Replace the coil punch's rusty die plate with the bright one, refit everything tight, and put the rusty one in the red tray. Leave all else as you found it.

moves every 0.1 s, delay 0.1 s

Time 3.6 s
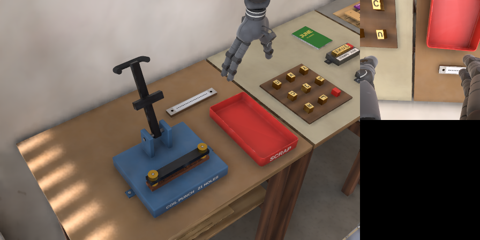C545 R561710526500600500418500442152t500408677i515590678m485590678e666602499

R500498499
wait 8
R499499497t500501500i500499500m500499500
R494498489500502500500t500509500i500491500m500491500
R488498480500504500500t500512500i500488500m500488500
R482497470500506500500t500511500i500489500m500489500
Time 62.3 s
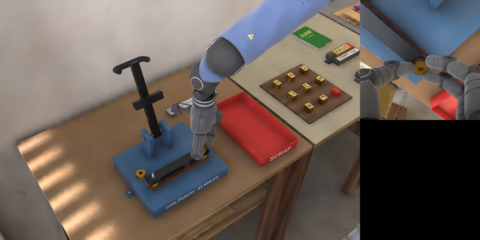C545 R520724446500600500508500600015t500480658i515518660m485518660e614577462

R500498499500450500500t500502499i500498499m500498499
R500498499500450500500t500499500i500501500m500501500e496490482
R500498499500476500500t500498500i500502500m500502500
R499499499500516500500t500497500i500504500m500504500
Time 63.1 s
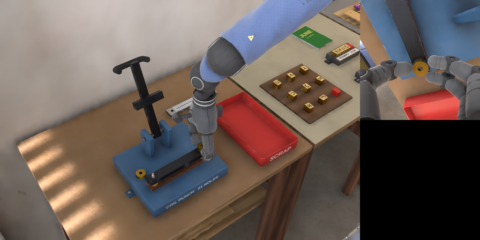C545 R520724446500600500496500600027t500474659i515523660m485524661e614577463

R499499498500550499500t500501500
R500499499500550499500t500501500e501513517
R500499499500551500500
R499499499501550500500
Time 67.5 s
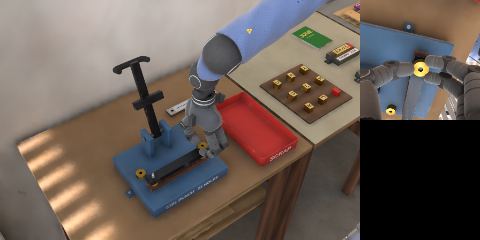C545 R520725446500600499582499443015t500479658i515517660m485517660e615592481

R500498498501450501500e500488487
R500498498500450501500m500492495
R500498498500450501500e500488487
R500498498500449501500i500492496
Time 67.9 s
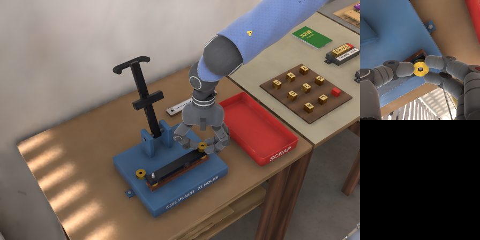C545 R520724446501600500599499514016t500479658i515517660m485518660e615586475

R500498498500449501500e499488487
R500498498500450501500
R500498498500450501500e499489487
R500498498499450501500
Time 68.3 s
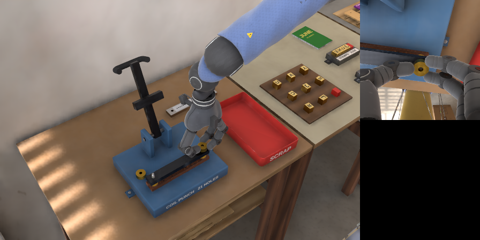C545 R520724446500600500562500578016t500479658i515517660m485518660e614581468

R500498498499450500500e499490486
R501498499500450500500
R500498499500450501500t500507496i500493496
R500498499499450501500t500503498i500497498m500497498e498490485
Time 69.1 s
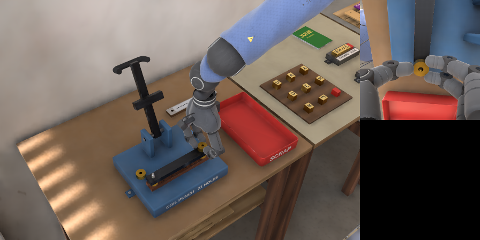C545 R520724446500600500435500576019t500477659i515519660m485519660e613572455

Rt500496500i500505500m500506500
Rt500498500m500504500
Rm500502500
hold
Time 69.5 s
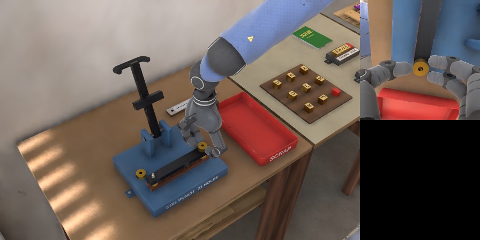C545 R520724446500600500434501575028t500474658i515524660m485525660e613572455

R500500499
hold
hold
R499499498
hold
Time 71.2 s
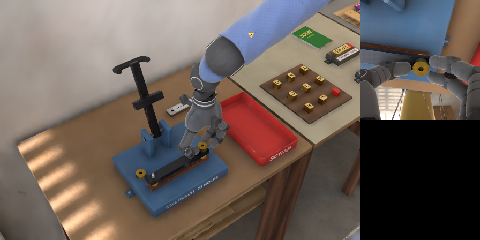C545 R520724446500600500587500550028t500474658i515524660m485525660e615584473

R499499499500549499500
R500500499501549499500e500514515
R500500499501550500500e500512512
R500499498500550500500
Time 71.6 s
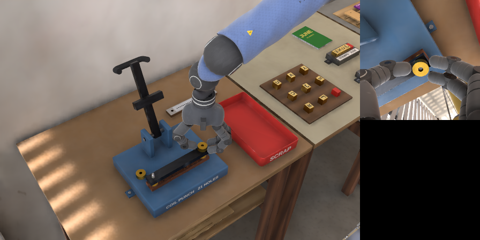C545 R520725446500600500598500479028t500474658i515524660m485525660e615590478

R500499499500550499500e500514514
R500500500500550499500
R500499499501550499500e498513511
R500499498500550499500
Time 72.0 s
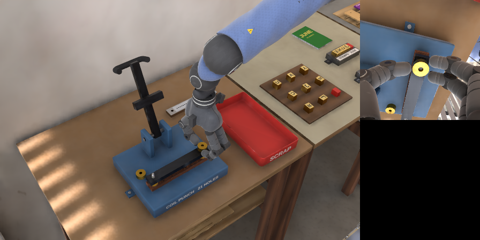C545 R520725446500600500557500418028t500474658i515524660m485525660e615596484

R500499498500550499500e499513510
R501500499500549499500
R501499499501549499500t500506500i500495500m500495500e499512510
R500499499501550499500
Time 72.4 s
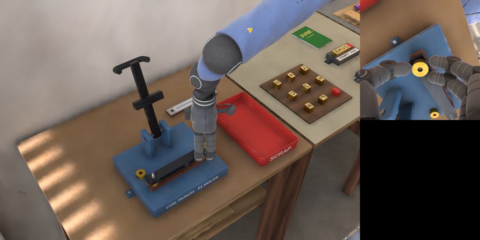C545 R520724446500600500487500401027t500475658i515524660m485524660e615601488

R500499498501545500500i500495500m500495500e498512509
R500500498500513500500t500498500i500495500m500494500
R500499498500474500500t500503498i500497498m500497498e500494495
R499499498500454500500t500511494i500491495m500492495
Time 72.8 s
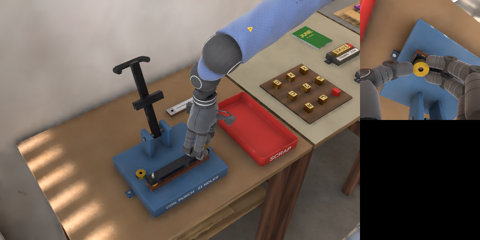C545 R520725446500600500468500405018t500477658i515518660m485518660e615602489

R499498498500450500500t500518490i500487492m500487492e500488491
R499498498500450501500t500518489i500487493
R499498498500450501500t500519489i500485493m500485493e501488490
R499498498500450501500
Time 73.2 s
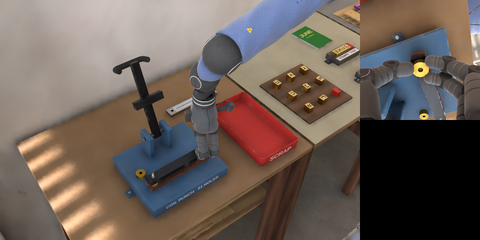C545 R520725446500600499541499409015t500479658i515517659m485518659e615597485

R499498498500450501500t500518490i500486493m500486493e499487488
R499498498501450501500t500517491i500487494
R499498498501450501500t500515492i500488495m500488494
R500498497501450501500t500513493i500489495m500489495e500488488
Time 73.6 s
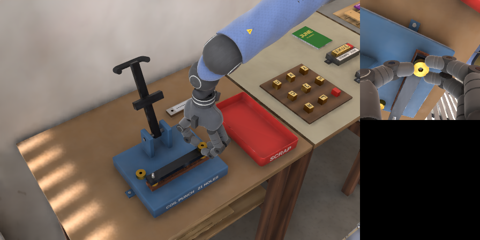C545 R520725446501600499592499460015t500480658i515517660m485518660e615592480

R500498497500450501500t500512493i500490495m500490495
R500499497500449501500t500511494i500491496m500491495e500488487
R500499498500450502500
R500498498500450502500t500510494i500492496e500488487
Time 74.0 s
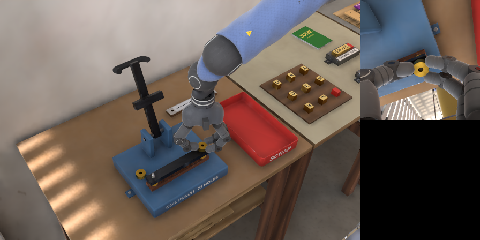C545 R520724446501600500597499525016t500479658i515517660m485518660e614587475

R500498498500450501500m500492496
R500499498500450501500
R500499498500450501500t500510495e501490487
R500498498499450501500
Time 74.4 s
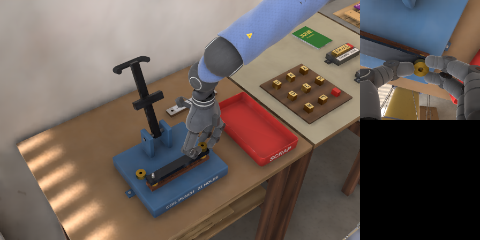C545 R520724446501600501546499589016t500479658i515517660m485518660e614580467

R500498498499450501500e500489486
R500499499499450501500
R500499499500450501500
R500499499500450501500e497490484
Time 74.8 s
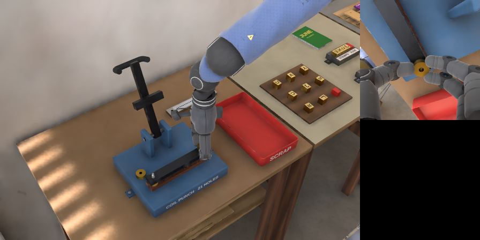C545 R520724446500600500474500597015t500480658i515518660m485518660e614575460

R500498499500453500500
R500496499500469500500
R500494499
R500494499
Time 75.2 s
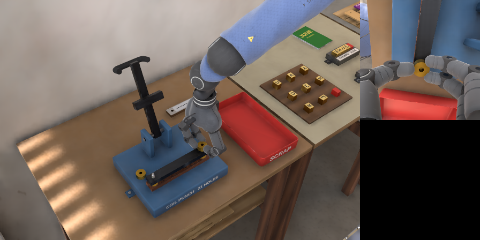C545 R520723446500600500433500575015t500480658i515518660m485518660e613572455

R500497499500500500500t500507496i500494497m500493496
Rt500506497
Rt500507496
R500498498t500509495i500492496m500491495
R500491498t500510495i500491496m500490495
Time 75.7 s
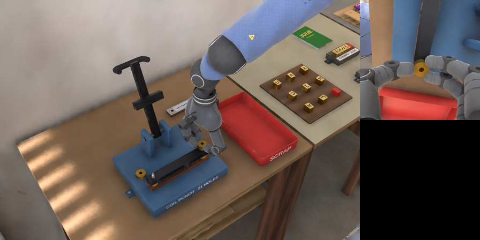C545 R520723446500600500433500575015t500480658i515518660m485518660e614572455

R499485499500502500500
R498487503500515500500
R496495507500531500500e501507511
R495499510500542499500
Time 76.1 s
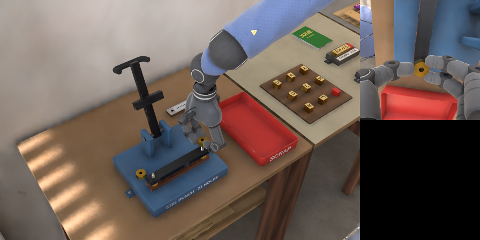C545 R520719447500600500446500584015t500480658i515517660m485518660e616572457

R495499511501547499500
R495499511501550499500
R494499511500551500500e499516521
R494499511500550500500
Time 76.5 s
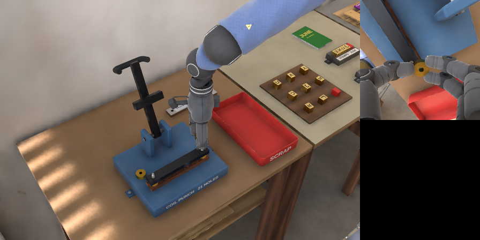C545 R518719452500600500513500599015t500480658i515517660m485518660e616578465

R495500510501549500500
R495505509501544499500
R496510508501536499500
R498520504501521500500e491516513
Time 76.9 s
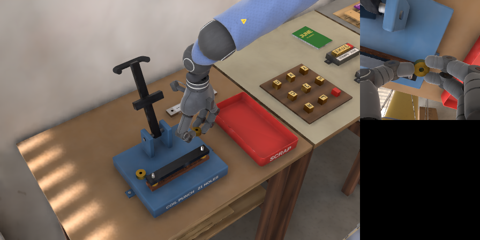C545 R515720457500600500573500568015t500480658i515517660m485518660e615585473

R499526500500507500500e489515510
R500525498
R500520499t500508496i500492496m500492495
R500514499t500507497i500493497m500493496
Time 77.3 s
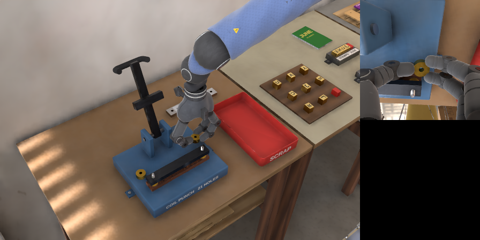C545 R515731458501600499581500559015t500480658i515517660m485518660e611590477

R500510498t500505498i500495498m500495497
R500506498t500502499i500498499m500498499
R500503499t500499500i500501500m500501500
R500501499t500498500i500502500m500502500
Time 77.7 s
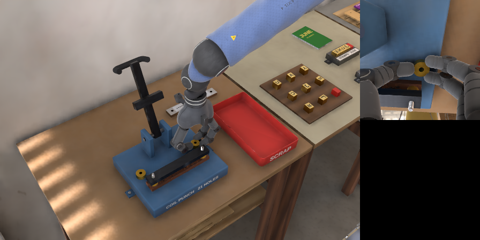C545 R515735458500600500581500559016t500479658i515518660m485518660e609592478

Rt500497500i500504500m500504500
Rt500496500i500505500m500505500
Rt500493500i500509500m500508500
Rt500494501i500509501m500508501
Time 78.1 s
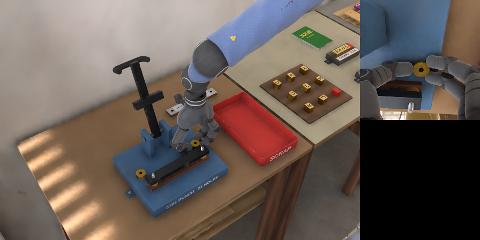C545 R515735458500600500581500559023t500476658i515521659m485522660e609592478

Rt500495501i500509501m500507501
R500498499m500505501
R500489499
R500477498t500501500m500501500
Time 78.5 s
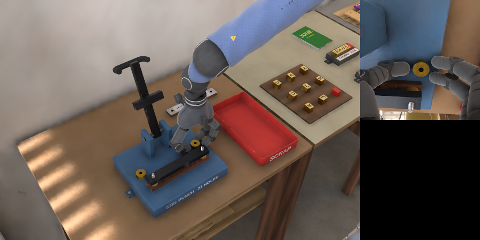C545 R515735458500600500581500559036t500470659i515530660m485529660e610592478

R500465498i500498500m500498500e512483490
R499460498500502500500t500501500m500499500e513481487
R497467493500510500500m500499500
R494478487500520500500t500499500
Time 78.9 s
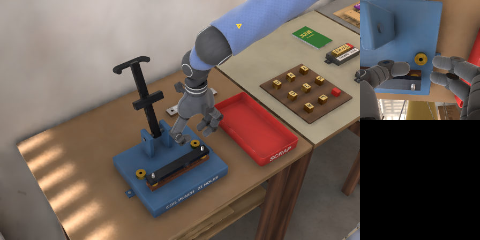C545 R515722457500600500581500558035t500471659i515529660m485528660e615586474

R491488480500532499500
R489494476500540499500
R488498474500544499500e483512504
R488498474500546499500e482512503
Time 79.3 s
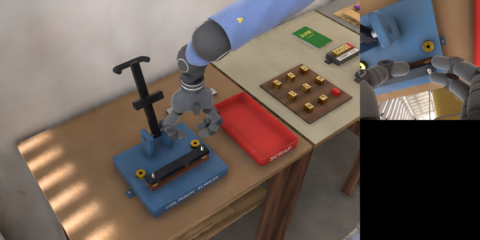C545 R511716449500600500599500510035t500470659i515528660m485528660e611588474

R488499474500547499500e481514504
R487500475500547500500e480517505
R487503477500545500500e480517505
R489509480500539500500
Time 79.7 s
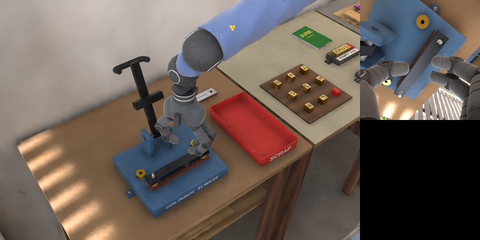C545 R506716438500600500583500444035t500470659i515528660m485528660e604593475

R492517484500529499500
R496524491500515499500
R499526496t500505500i500495500m500495500
R501521498
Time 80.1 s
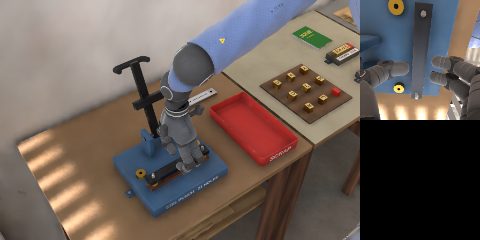C545 R503725433501600500559499419035t500470659i515528660m485528660e597601478

R500513499i500495500m500495500
R500505499t500498500i500495500m500495500
Ri500495500m500495500
Ri500495500m500495500
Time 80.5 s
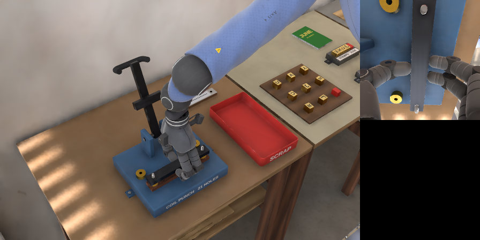C545 R503730433501600500559499419027t500473659i515522660m485522660e595603479

Rt500501499i500499499m500499499
Rt500510496i500494497m500494497
Rt500518491i500488493m500488493
Rt500520489i500484491m500484491
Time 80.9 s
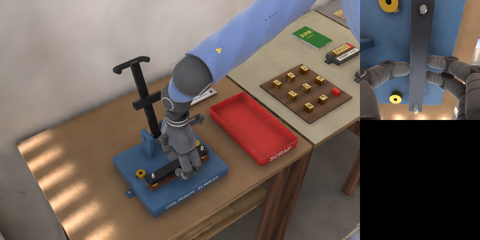C545 R503730433500600500559499419023t500475658i515520659m485520660e595603479

Rt500518490i500485492
R500495498t500519490i500483492m500483492
R500491498
R499486499
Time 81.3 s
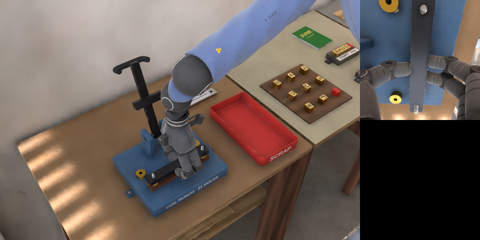C545 R504729433501600499559499419021t500475658i515519659m485519659e596603479

R499483499e505491495
R500477499e507488494
R500472499e508487494
R499473499e507488494
